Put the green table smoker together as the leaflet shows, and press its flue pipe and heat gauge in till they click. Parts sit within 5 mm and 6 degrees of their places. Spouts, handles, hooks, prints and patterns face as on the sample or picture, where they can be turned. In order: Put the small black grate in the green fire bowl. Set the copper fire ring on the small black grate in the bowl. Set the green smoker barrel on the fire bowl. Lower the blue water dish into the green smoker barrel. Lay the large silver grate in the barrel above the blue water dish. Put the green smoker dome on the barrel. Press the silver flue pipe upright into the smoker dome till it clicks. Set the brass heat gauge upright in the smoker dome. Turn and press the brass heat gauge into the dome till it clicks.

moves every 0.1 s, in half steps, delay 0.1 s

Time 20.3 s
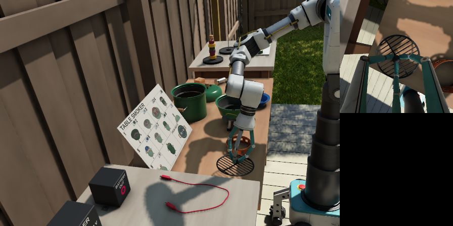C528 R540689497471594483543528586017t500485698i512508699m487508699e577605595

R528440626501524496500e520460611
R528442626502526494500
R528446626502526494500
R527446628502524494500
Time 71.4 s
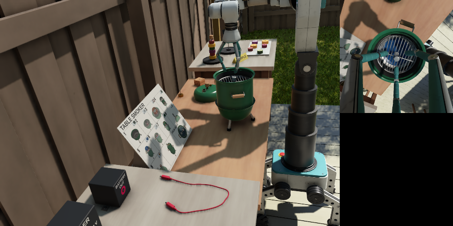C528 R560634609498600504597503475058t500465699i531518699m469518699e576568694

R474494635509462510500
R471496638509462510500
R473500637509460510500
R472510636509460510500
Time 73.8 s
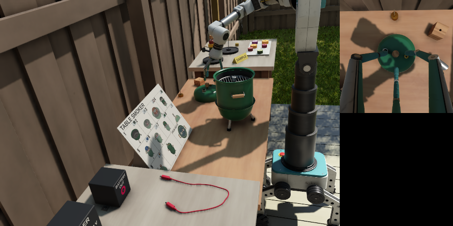C528 R538680694468594508573519566059t500464699i531518699m469518699e627580739

R495512496t500508500i493496500m507496500
R491526497499500502500t500512500i490494500m510494500
R486536497t500505499i493496499m507496499
R485542499t500501500i500499500m500500501
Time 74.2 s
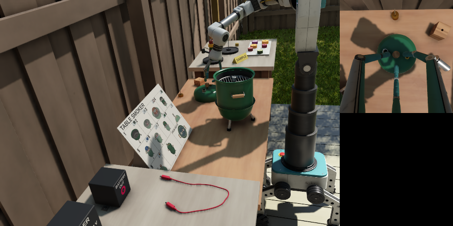C528 R537682694468594508573519566039t500474699i523513699m477513699e627581738

R487540502t500501500i499499500m501500500
R487536500t500510498i489494497m511494497
R491524501t500501500i499500500m502499500
R496514499t500503500i497498500m504498500
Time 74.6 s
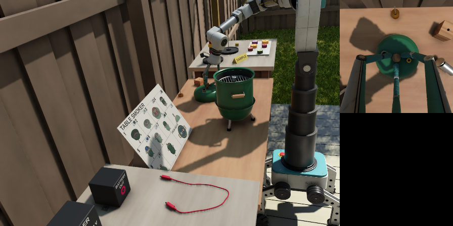C528 R534689694468594508573519566026t500479698i517510697m484509698e625585736

R499504497t500497502i505503502m495503502
hold
Ri503502501
Rt500499500
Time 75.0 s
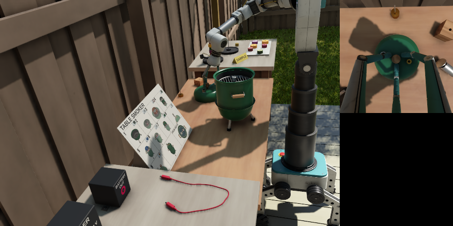C528 R534690695468594508573519566035t500476700i521512700m479512700e624586736

Rt500504500i498499500m503498500
Rt500510500i493496500m508495500
Rt500511500i490494500m510494500
Rt500504498i495497498m505497498
Rt500512494i485491493m517489492
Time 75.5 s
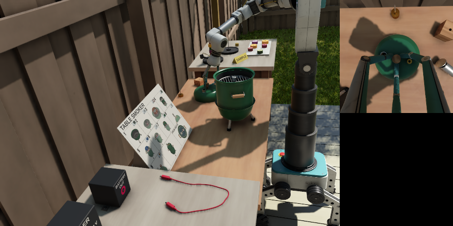C528 R534690694468594508573519566023t500483701i516509700m484510701e624586736

Rt500519492i477487489m524485488
R501492496t500519493m524485489
R501468496i477487490
R502440494
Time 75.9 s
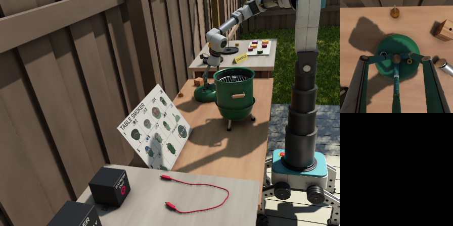C528 R534690695468594508573519566021t500484698i515509699m485509699e624586736

R505408487502496501500t500519493i475486489m526484488
R510388476503494499500
R514372460501490498500t500522491i472483486m529482485e510444514
R517366446501486498500t500525490i469481484m533480483
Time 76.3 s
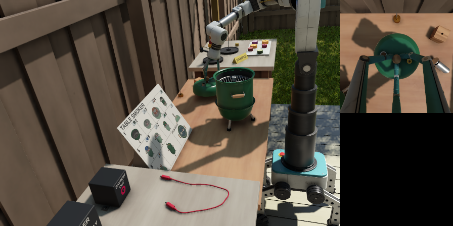C528 R535677693468594508572519567020t500485698i514509699m485509699e625581738

R520362437501484496500t500526489i467480483m534479482
R521362433501484496500
R522360431499484496500t500525490
R522360431499482496500
